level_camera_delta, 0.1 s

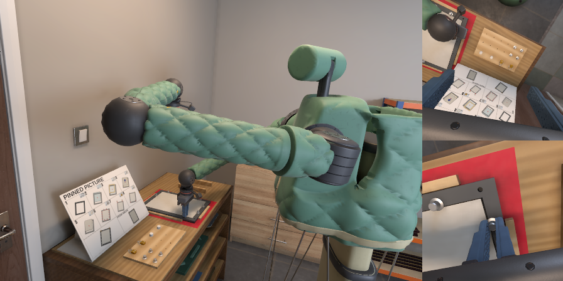R -92 747 1290, 0 100 0, -34 0 -94, 10. L -155 283 1115, 0 100 0, -15 0 -99, 110. Base. Camera 794, 2 25 97, 100 -6 0

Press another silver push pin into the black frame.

R503512500500500500490 L500500500500500500500 B500500500
